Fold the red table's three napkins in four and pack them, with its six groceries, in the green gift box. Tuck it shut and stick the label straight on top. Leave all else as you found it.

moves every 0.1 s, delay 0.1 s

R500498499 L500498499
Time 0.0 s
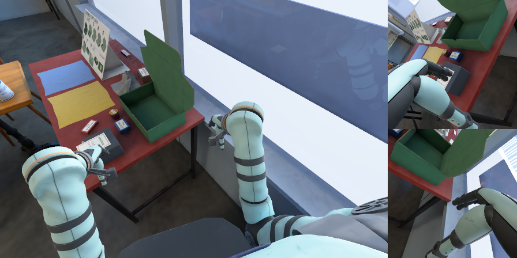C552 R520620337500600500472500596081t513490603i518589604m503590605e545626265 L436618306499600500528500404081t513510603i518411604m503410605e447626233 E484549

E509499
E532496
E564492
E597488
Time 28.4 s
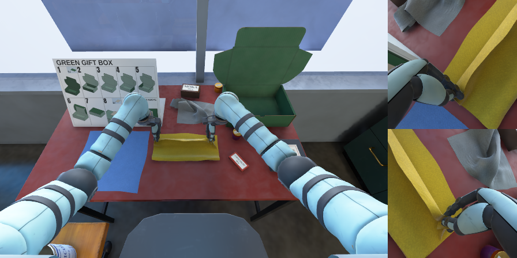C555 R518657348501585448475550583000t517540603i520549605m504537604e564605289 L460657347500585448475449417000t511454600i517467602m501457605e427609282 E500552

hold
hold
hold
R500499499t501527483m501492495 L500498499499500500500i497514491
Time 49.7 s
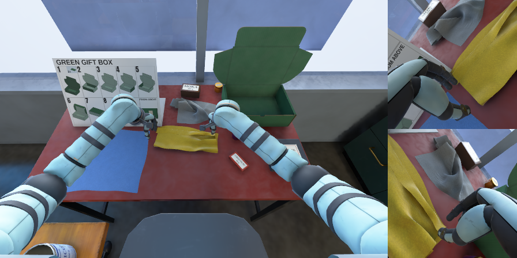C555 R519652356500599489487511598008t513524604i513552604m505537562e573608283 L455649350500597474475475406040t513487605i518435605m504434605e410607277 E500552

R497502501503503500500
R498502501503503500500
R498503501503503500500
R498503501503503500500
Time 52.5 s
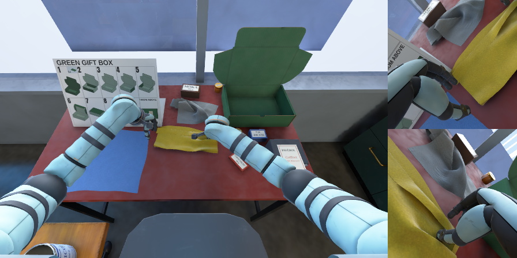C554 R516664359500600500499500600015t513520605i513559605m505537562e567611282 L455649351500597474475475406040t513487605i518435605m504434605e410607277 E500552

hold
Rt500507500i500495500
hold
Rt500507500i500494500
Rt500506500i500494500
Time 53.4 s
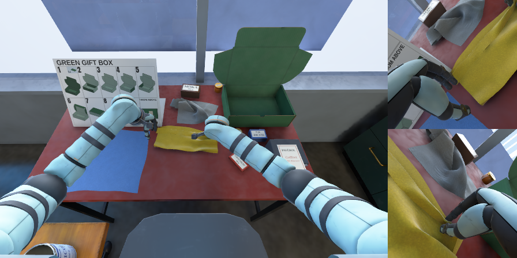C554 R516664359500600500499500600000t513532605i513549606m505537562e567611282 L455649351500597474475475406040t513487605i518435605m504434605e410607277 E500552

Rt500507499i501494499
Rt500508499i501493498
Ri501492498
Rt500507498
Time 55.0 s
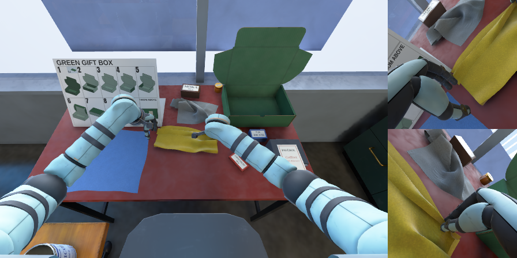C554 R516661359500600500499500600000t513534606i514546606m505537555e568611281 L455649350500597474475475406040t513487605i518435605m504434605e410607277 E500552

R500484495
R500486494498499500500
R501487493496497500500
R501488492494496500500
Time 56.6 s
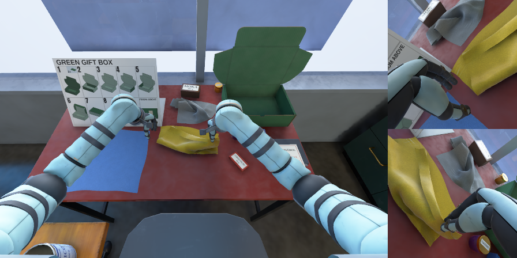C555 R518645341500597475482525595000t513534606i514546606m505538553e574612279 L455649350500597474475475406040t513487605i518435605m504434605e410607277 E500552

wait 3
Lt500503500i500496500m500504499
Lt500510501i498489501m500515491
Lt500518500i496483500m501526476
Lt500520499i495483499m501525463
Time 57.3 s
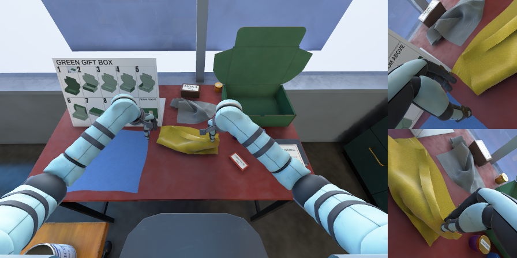C555 R518645341500597475482525595000t513534606i514546606m505538553e574612279 L455649350500597474475475406044t513492605i517428606m504443600e410607277 E500552

Lt500515498i497486498m502515467
Lm501505482
Lm500502494
Lm500500497
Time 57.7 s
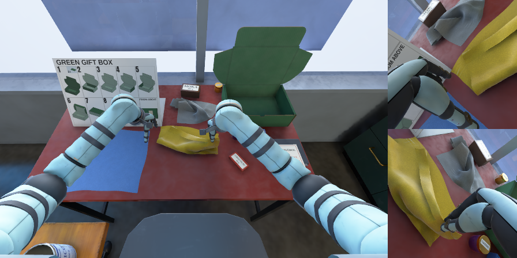C555 R518645341500597475482525595000t513534606i514546606m505538553e574612279 L455649350500597474475475406059t513509604i513413604m505464565e410607277 E500552

Lt500498501i499503501
L502498500t500492501i499508501
L504498501501501500500t500489501i499512501
L507499502502501500500t500489501i500511500
L508499503503501499500t500491500i500510499
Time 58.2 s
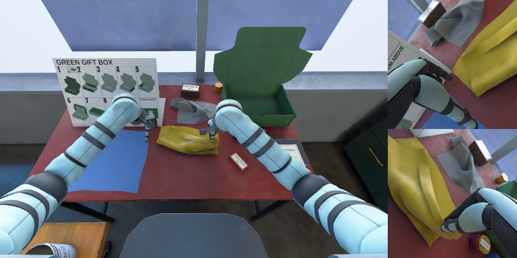C555 R518645341500597475482525595000t513534606i514546606m505538553e574612279 L456649351500597475474475407050t513505604i512420606m505463563e411607278 E500552

L508498503503501499500t500494499i500510499
L509498503502502500500t500497498i500511500
L508499504502502500500t500493499i500512500
L508499504503501500500t500490500i500505500
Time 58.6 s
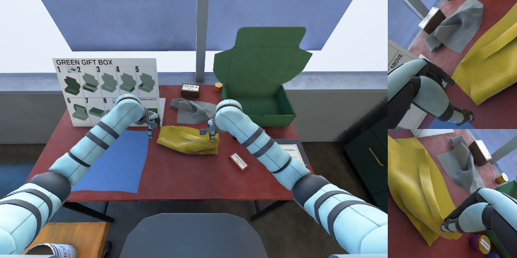C555 R518645341500597475482525595000t513534606i514546606m505538553e574612279 L460649353500598478472479406034t513495605i512433605m505463563e413607279 E500552

L508499503503501500500t500489500i500505500
L508500503503501500500t500493500i500501500
L508500503503501500500t500494499i501510498m500500499
L507499503503501500500t500499500i500502500m500500499
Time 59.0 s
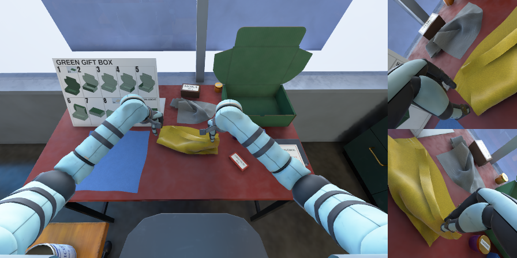C555 R518645341500597475482525595000t513534606i514546606m505538553e574612278 L463650355500598482470483406020t513485605i513440605m505463563e415607280 E500552

L507499504502501499500t500498500m500499500
L507499504502501499500t501488498i501509498m500500499
L507499504503501500500t500499500i500498500m500500501
L507500504503501500500t500495499i500504499
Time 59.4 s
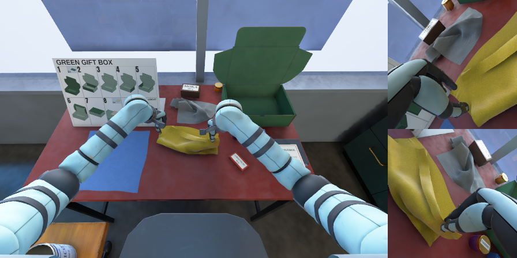C555 R518645341500597475482525595000t513534606i514546606m505538553e574612279 L466650357500599485469486406015t513481604i513444605m505463562e417607281 E500552

L506500503503501500500t499503501i499493501m500500501
L506500503503501500500
L506500503502502500500t500502501
L506500504502502500500
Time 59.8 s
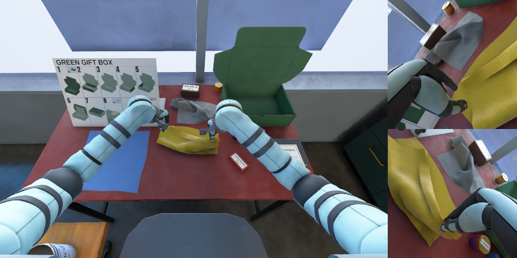C555 R518645341500597475482525595000t513534606i514546606m505538553e574612278 L469651359500599490467490406013t513479604i513443605m505463563e419607281 E500552

L506501504503501500500
L506501504
L505502504502500500500
L505502504502501500500
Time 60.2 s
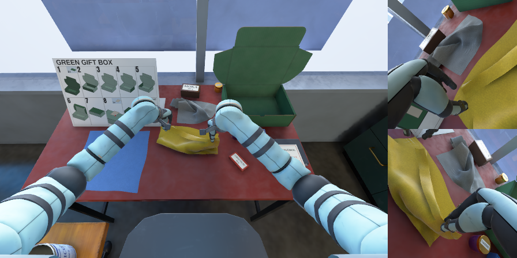C555 R518645341500597475482525595000t513534606i514546606m505538553e574612278 L471652362500600493466493406015t513480605i513441605m505463563e421607283 E500552

L505503504502501500500
L505504504502501500500
L505504504503501499500
L505504504
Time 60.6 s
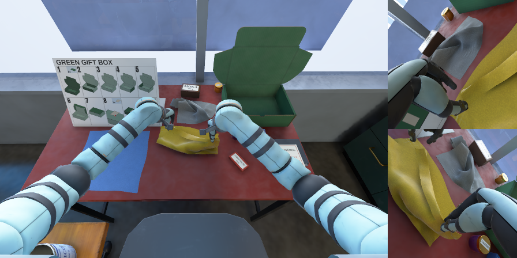C555 R518645341500597475482525595000t513534606i514546606m505538553e574612278 L473653364500600495464495407015t513480605i513441605m505463563e423607284 E500552

L504505504502500500500
L504505504502501500500
L503503503502501500500
L502501502
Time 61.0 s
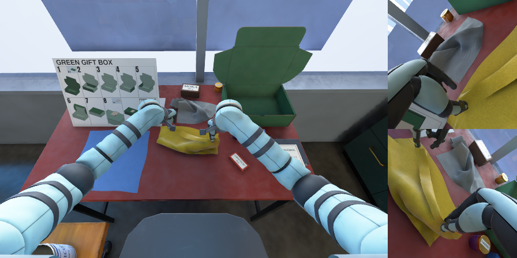C555 R518645341500597475482525595000t513534606i514546606m505538553e574612278 L475657366500600498463499407015t513480605i513441605m505463563e425607284 E500552

L501501500501500500500
hold
hold
hold
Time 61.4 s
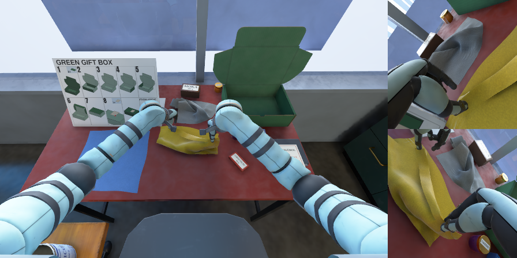C555 R518645341500597475482525595000t513534606i514546606m505538553e574612278 L476658367500600500463500407015t513480605i513441605m505463563e426607285 E500552

L500500499
L500502499
L501505499
L500507499
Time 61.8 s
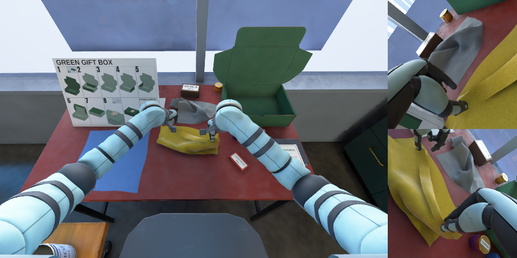C555 R518645341500597475482525595000t513534606i514546606m505538553e574612278 L476659367500600500463500407015t513480605i513441605m505463563e426607285 E500552

L500507500
L500507500
L500506499
L500503499
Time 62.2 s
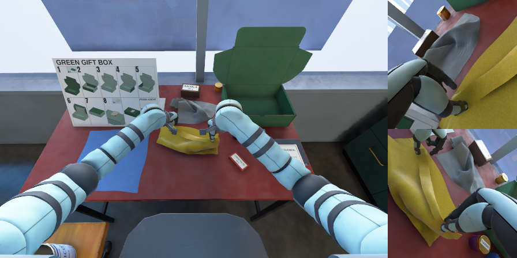C555 R518645341500597475482525595000t513534606i514546606m505538553e574612278 L476663367500600500463500407015t513480605i513441605m505463563e427607285 E500552

L500501499
L500499499
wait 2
Lt500494500i500504501
hold
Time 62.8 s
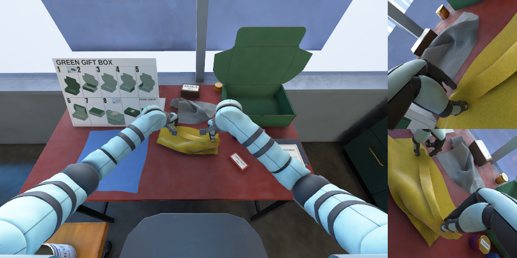C555 R518645341500597475482525595000t513534606i514546606m505538553e574612278 L476664367500600500463500407015t513480605i513441605m505463563e428608285 E500552

Lt500494500i500504500
Lt500495500i501507500
Lt500495500i501507500
Lt500495500
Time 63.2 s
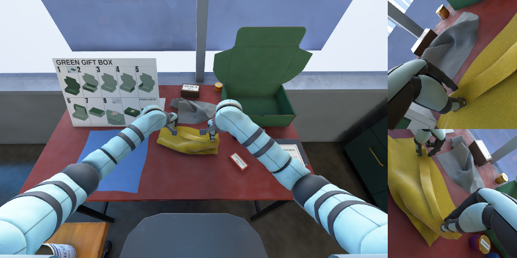C555 R518645341500597475482525595000t513534606i514546606m505538553e574612278 L476664367500600500463500407005t513473605i513447606m505463563e428608284 E500552

Lt500495500i501507500
Lt500495500i501507500
Lt500495500i501507499
Lt500495500i501507498
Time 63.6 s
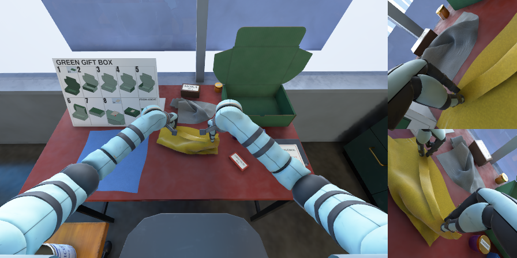C555 R518645341500597475482525595000t513534606i514546606m505538553e574612278 L476664367500600500463500407000t513468605i514453606m505463563e428608285 E500552

Lt500494500i501507498
Lt500494498
Lt500489496i501510497m500500498
Lt501483494i502515494m500500497
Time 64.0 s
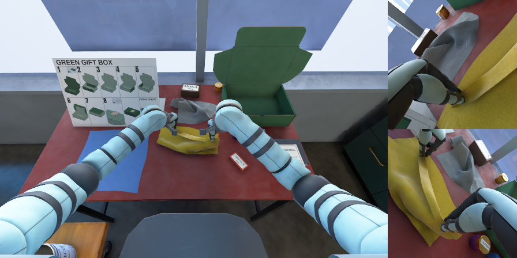C555 R518645341500597475482525595000t513534606i514546606m505538553e574612278 L476664367500600500463500407000t513468606i515457606m505463563e428608285 E500552

Lt501482494i502515494
Lm500500497
Lm500500497
hold
Lm500500497
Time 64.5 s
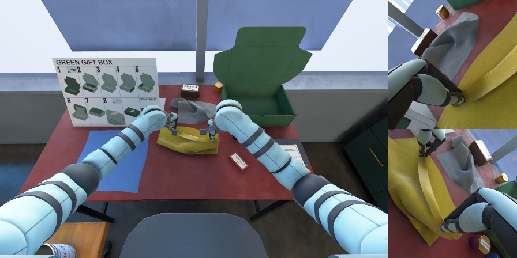C555 R518645341500597475482525595000t513534606i514546606m505538553e574612278 L476664367500600500463500407000t513468606i515457605m505463558e428608285 E500552

R500498498 L500496498
R500497498502501500500 L499492495500499500500m500500497
R500496498503501500500 L498486492500497500500
R500494497504502500500 L497481489500496500500m500500498
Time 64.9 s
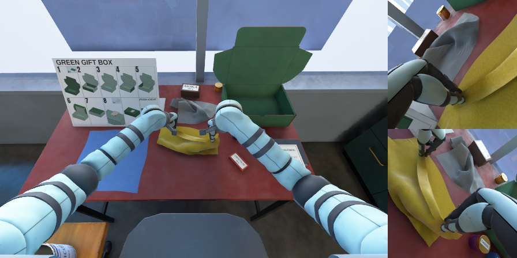C555 R518645340500597475482525595000t513534606i514546606m505538553e574612278 L476663367500600500463500407000t513468606i516457605m505463556e427608284 E500552

R500493497505502500500 L496479487500496500500m500499498
R500493497505502499500 L496478486500496500500
R500492497505502499500 L495480486500495500500
R500491497504502500500 L494481486500495500500
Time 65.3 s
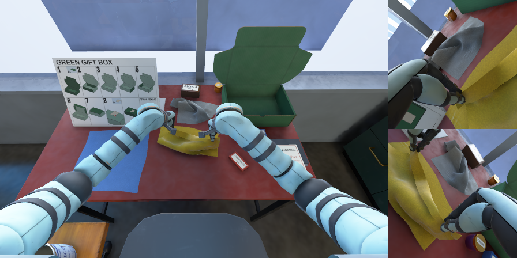C555 R518643340500598482485518597000t513534606i514546606m505538553e575613276 L474654362500600500469500405000t513468606i516457605m505462553e423610280 E500552

R501491498504502500500 L493481485500495500500
R501491498504502500500 L492482484500495501500
R500490497504502500500 L491482484500495501500
R500489497504502499500 L490482483499495500500
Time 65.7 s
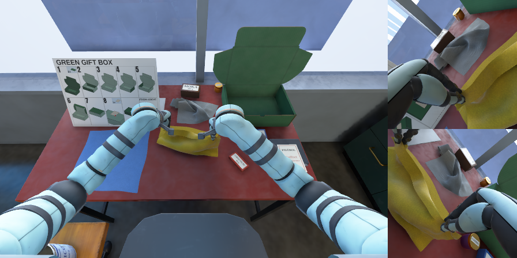C555 R518639340500599489489511599000t513534606i514546606m505538553e575614275 L471646355500600501477501403000t513468606i516457605m505462553e420613275 E500552

R501489497504502499500 L490482484499495500500
R501488497504502500500 L491482484500495500500
R500488496504502500500 L492482484500495500500
R500487496504502500500 L493481485500495500500
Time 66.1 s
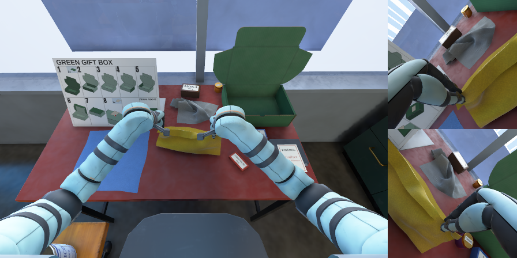C555 R518635339500600495492505600000t513534606i514546606m505538553e575614274 L467639348500600500484501401000t513468606i516457605m505462553e418615270 E500552

R501486497504502500500 L495481486500495500500e500501496
R501486496 L496480487500496501500
R500484495502501500500 L497479487500497501500
R501482495502502500500 L498479487501497500500
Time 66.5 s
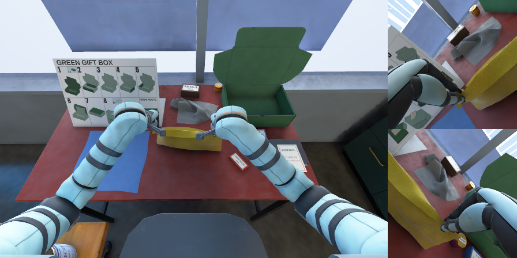C554 R518630338500600500494500600000t513534606i514546606m505538553e574615273 L465632343500600501491501400000t513468606i516457605m505462553e418616267 E500552

R501481494502502500500e495500502 L498478487501497500500
R500479493 L498478487501497500500
R501477492501501499500 L498477488501498500500
R501477492502502500500e490500503 L498477489501498501500
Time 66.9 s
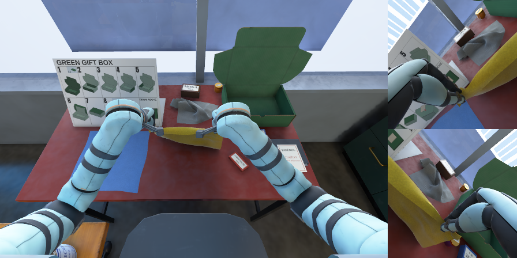C554 R518622336500600502496498600000t513534606i514546606m505538553e572616273 L463622337501600503496503400000t513468606i516457606m505462553e420618266 E500552

R501477492502502500500e495497507 L499477489501497500500
R501476492e495495509 L500477489501497500500
R501476492501501500500e495495509 L499477490502498501500e512499505
R501477492502501500500e495495508 L500477491502499501500e505497509
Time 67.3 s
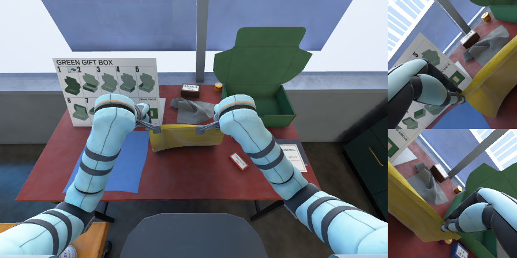C554 R519612333500600505499495600000t513534606i514546606m505538553e568615276 L463612333501600505500505400000t513468606i516457605m505462553e427619267 E500552

R500477492503500500500e493496507 L500476491502500500500e504496511
R500476492503500499500e486499504 L500476491503500500500e506496511
R500478492503500499500e474504497 L500479492503500500500e508497509
R500482493502500500500e466507489 L500483494e510498507
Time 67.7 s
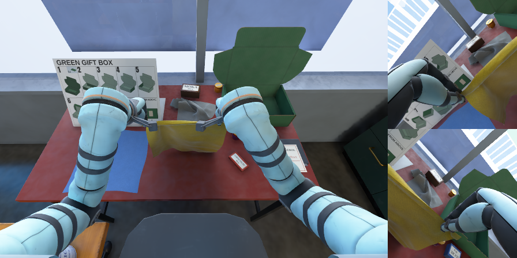C554 R519602330500600509499491600000t513534606i514546606m505538553e564613278 L463602329500600509500509400000t513468606i516457605m505462553e429617271 E500552

R500489495e472505489 L500489496e509498505
R501495497e488502495 L500494498e504499502
Re498501499 Le501500501
hold
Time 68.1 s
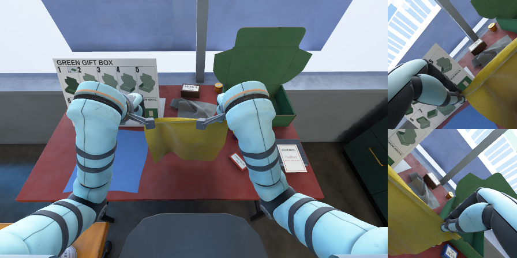C554 R519597328500599510499490599000t513534606i514546606m505538553e553616275 L463597328500599510500510401000t514468606i516457605m505462553e433617273 E500552

hold
hold
hold
hold
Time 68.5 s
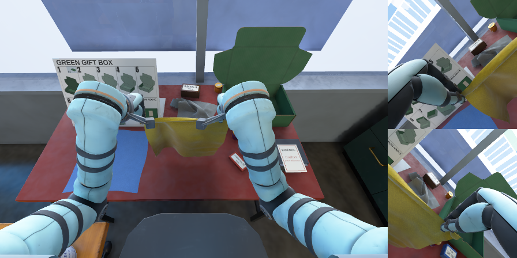C554 R519597328500599510499490599000t513534606i514546606m505538553e553616274 L463597328500600510500510400000t514468606i516457605m505462553e433617273 E500552

hold
hold
hold
hold
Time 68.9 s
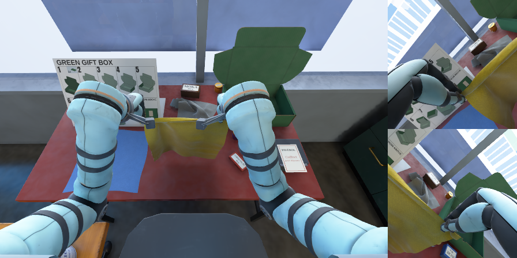C554 R519597328500599510499490599000t513534606i514546606m505538553e553616275 L463597328500600510500510400000t514468606i516457605m505462553e433617273 E500552

hold
hold
hold
hold
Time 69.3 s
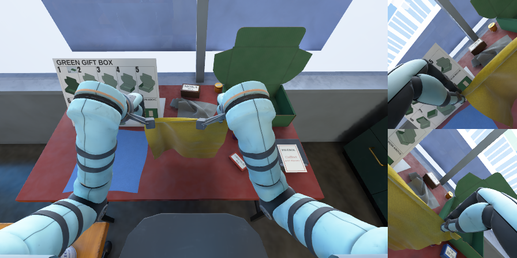C554 R519597328500599510499490599000t513534606i514546606m505538553e553616275 L463597328500600510500510400000t514468606i516457605m505462553e433617273 E500552

hold
hold
hold
hold
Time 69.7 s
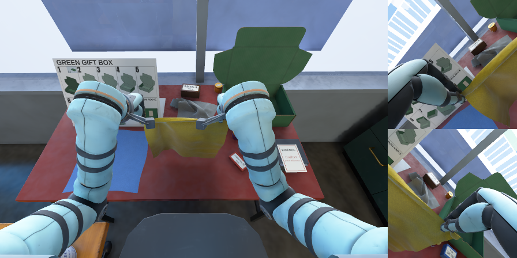C554 R519597328500599510499490599000t513534606i514546606m505538553e553616275 L463597328500600510500510400000t514468606i516457605m505462553e433617273 E500552

hold
hold
hold
hold
